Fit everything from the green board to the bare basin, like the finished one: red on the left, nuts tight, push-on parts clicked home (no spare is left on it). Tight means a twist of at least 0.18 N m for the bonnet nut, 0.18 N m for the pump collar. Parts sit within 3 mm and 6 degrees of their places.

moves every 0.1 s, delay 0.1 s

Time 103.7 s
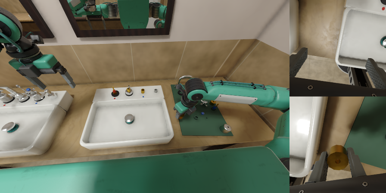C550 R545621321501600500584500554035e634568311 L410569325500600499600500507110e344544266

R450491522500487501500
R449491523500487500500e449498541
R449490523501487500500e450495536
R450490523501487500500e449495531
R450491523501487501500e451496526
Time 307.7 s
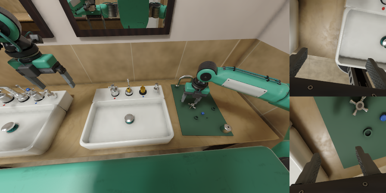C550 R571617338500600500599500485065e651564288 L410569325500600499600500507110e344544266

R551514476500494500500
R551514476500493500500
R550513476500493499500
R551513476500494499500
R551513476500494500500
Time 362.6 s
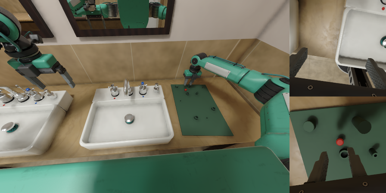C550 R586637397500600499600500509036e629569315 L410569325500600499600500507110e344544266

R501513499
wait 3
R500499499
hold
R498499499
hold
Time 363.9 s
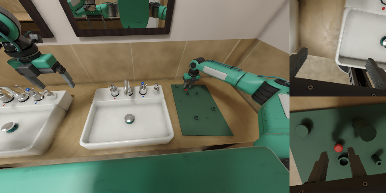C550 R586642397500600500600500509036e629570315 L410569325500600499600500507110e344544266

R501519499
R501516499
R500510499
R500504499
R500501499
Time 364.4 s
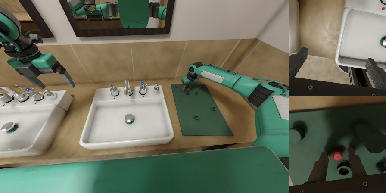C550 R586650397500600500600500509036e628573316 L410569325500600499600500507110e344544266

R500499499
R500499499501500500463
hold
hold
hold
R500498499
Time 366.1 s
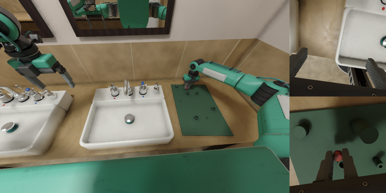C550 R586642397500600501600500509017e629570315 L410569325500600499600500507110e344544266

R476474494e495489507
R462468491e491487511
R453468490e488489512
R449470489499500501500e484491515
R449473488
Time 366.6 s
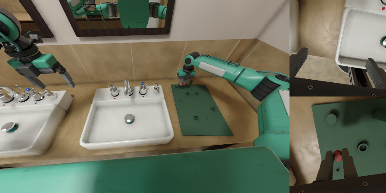C550 R567627393500600501600500509017e625565320 L410569325500600499600500507110e344544266

R449475488
R447475488
R448475489
R448475489e471492519
R448475488e469489519
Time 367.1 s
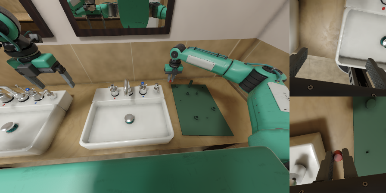C550 R540615387500600500600500509017e613561328 L410569325500600499600500507110e344543266

R448475488e466489519
R448476488e464492518
R448475488e462491517
R449475488e460489516
R449475489e459487515
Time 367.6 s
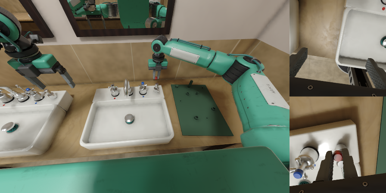C550 R513603381500600500600500509017e595556337 L410569325500600499600500507110e344544266

R449475488
R449475488
R449475488
R449475488
R449475488e453485503
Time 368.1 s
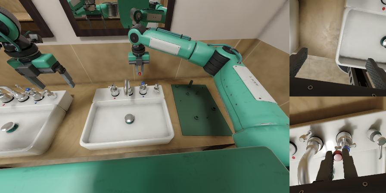C550 R486589375500600500600500509017e572549342 L410569325500600499600500507110e344543266

R448476488e449484501
R448478488e448485498
R448486488e448490495
R448496488e447497493
R454516489e453508493
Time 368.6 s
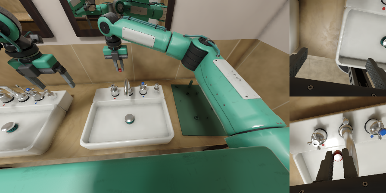C550 R458582369501600500600500509017e546542341 L411569325500600499600500507110e344544266

R463534491e464518494
R478545494e480524496
R490544497e491523498
R498533498
R500520499
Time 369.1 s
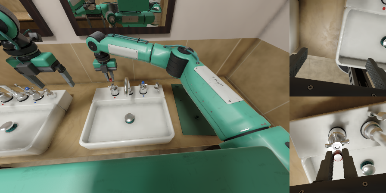C550 R446600366500600500600500509017e536551339 L411567325500600499600500507110e345543267

R501509499
hold
hold
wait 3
R502499498
hold
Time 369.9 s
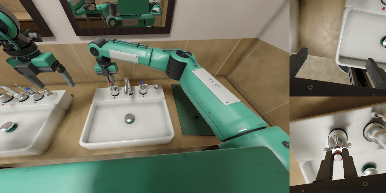C550 R446603366500600500600500509017e536552339 L411568325500600499600500507110e345543267

R502499499
hold
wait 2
R501500499
R501502499
R501504499
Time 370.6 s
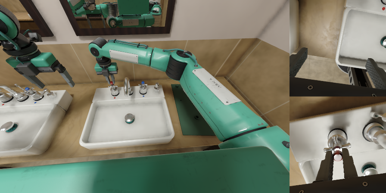C550 R446603367500600500600500509017e536553339 L411568325500600499600500507110e345543267

R501505499
R501505499
R501505499
R501505499
R501504499
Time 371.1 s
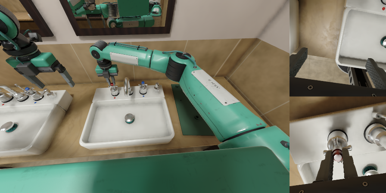C550 R446606367500600500600500509017e536555339 L411568325500600499600500507110e345543267

R501502499
hold
hold
R501499499
hold
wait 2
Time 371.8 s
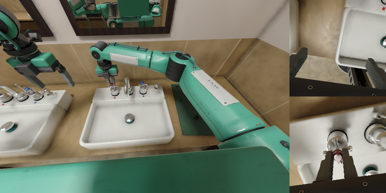C550 R446606367500600500600500509017e536555339 L411568325500600499600500507110e345543267

R501499499500500500516
hold
hold
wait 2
R502493499
R502485498
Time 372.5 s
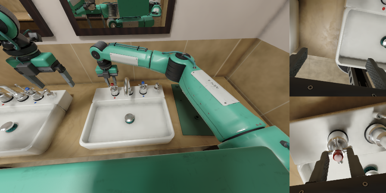C550 R446606367500600500600500509033e536554339 L411568325500600499600500507110e345543267

R504470495
R506457491
R511452484e511475501
R516454478500500500540
R521460471500500500540
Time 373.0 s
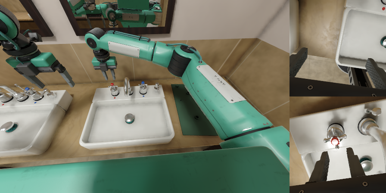C550 R449588362500600500600500509033e541544340 L411567325500600499600500507110e345543267

R524466465500500500540
R527472462500500500540e528481502
R529474460500500500535e529474500
R529477458499500500500e528478499
R529479457e526484498
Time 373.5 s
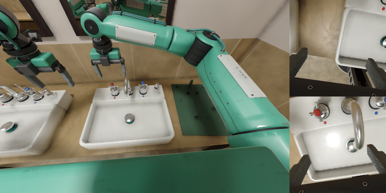C550 R462573344500600501600500509110e556533340 L411568325500600499600500507110e344543266

R527483460e523485497
R525487465e522479495
R518495475e516484496
R511501485e509494498
R505503493
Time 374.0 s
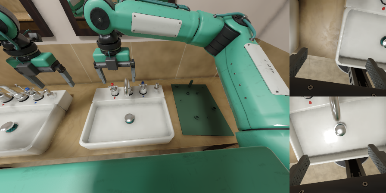C550 R474567328500600501600500509110e566526339 L410568325500600499600500507110e344543267

R502501497
hold
hold
hold
hold
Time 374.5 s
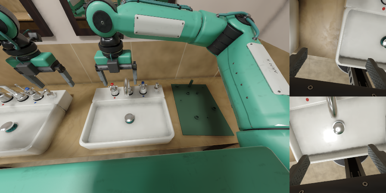C550 R475567327500600500600500509110e566525339 L410568325500600499600500507110e344543267

hold
hold
hold
hold
hold
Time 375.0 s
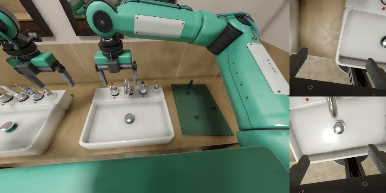C550 R475567327500600500600500509110e566525339 L410568325500600499600500507110e344543267

hold
hold
hold
hold
hold
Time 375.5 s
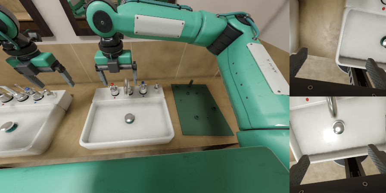C550 R475567327500600500600500509110e566525339 L410568325500600499600500507110e344543267

done
